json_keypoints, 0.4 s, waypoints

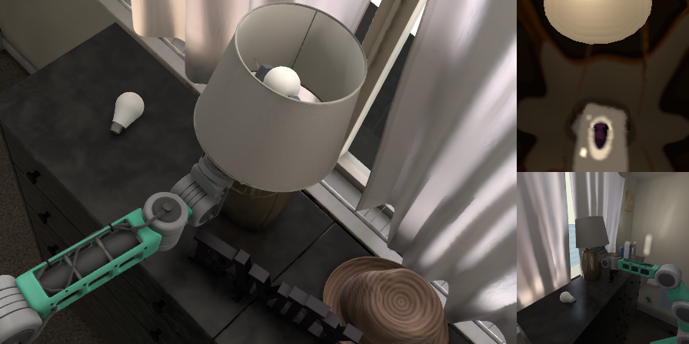R 478 -528 396, 38 -43 82, 85 51 -13, 63. Camera -160 -346 1271, 48 -15 -87, -2 -99 16
{"arm": {"points": [432.4, -476.5, 297.3, 442.2, -548.9, 401.2, 513.0, -506.7, 390.7]}}

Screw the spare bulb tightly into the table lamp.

{"arm": {"points": [410.7, -507.0, 298.0, 455.9, -563.0, 401.2, 493.9, -498.1, 391.9]}}
